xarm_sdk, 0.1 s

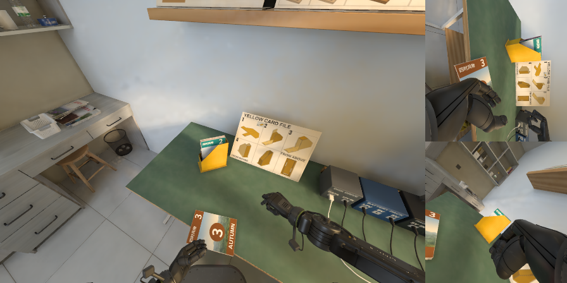R 361 -206 156, 37 28 -89, 70 54 46, 0, tips 18 37 68, 14 40 104, 5 36 62, -9 33 56, -19 32 50. L 217 34 153, 36 -91 20, -66 -10 75, 24, tips 13 -21 104, 18 -58 106, 3 -58 105, -10 -58 102, -23 -60 91. Base. Head 0 45. Camera 132 -1 741, 71 0 -71, 0 -100 0
right.set_servo_cartesian([360.6, -205.9, 156.1, 152.3, -0.1, 127.6])
right.set_gripper_position(0)
right.move_thumb(17.9, 36.8, 67.7)
right.move_index(14.5, 39.9, 104.5)
right.move_middle(4.9, 36.4, 62.1)
right.move_ring(-8.5, 33.5, 55.7)
right.move_little(-18.6, 32.2, 49.8)
left.set_servo_cartesian([217.3, 33.9, 152.6, 75.1, -39.4, 31.2])
left.set_gripper_position(255)
left.move_thumb(12.6, -20.9, 104.4)
left.move_index(17.6, -57.7, 105.5)
left.move_middle(3.0, -57.6, 104.9)
left.move_ring(-10.3, -58.0, 102.1)
left.move_little(-22.9, -59.6, 91.5)
base.move(0.0, 0.0, 0.0)
head.move(0.0, 44.9)

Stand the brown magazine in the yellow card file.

right.set_servo_cartesian([360.7, -206.0, 156.1, 152.3, -0.1, 127.5])
right.move_thumb(18.0, 37.7, 67.9)
right.move_index(14.3, 39.8, 104.8)
right.move_middle(4.9, 36.2, 62.7)
right.move_ring(-8.6, 33.5, 55.7)
right.move_little(-18.5, 32.2, 49.7)
left.set_servo_cartesian([179.0, 61.6, 115.3, 76.6, -28.4, 35.6])
left.set_gripper_position(253)
left.move_thumb(12.7, -20.6, 104.4)
left.move_index(17.6, -57.8, 105.5)
left.move_middle(3.0, -57.7, 104.9)
left.move_little(-23.0, -59.7, 91.5)
base.move(-0.1, 0.1, 0.0)
head.move(-0.1, 44.9)
